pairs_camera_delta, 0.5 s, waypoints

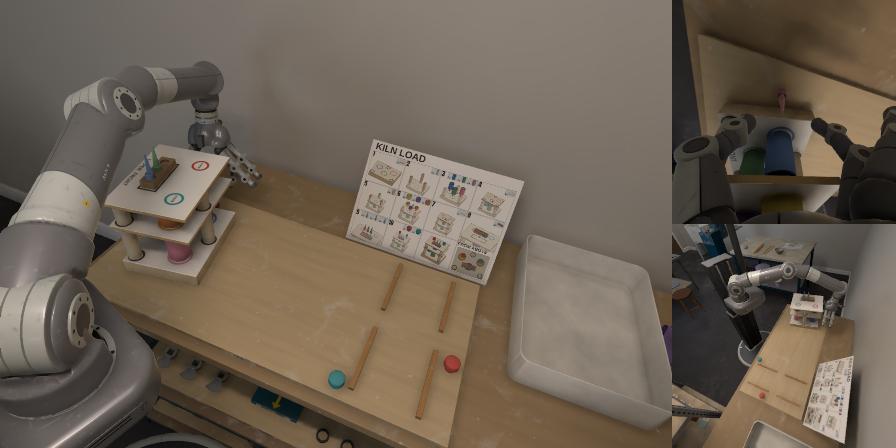R -358 -131 1241, -5 86 51, 99 10 -7, 75, tips 0 -51 176, 30 124 157, 0 48 178, -30 125 157. Base. Camera 1711, 8 -74 -67

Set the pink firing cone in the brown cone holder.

position x=-4 y=+46 z=+41 rotation rx=-0.3 ry=-0.1 rz=-0.6 grip=-32 thumb thumb_x=+0 thumb_y=+18 thumb_z=+0 index index_x=+0 index_y=-1 index_z=+1 middle middle_x=+0 middle_y=-18 middle_z=+0 ring ring_x=+0 ring_y=+0 ring_z=+0 | base forward=+0 left=+0 turn_left=+0.0
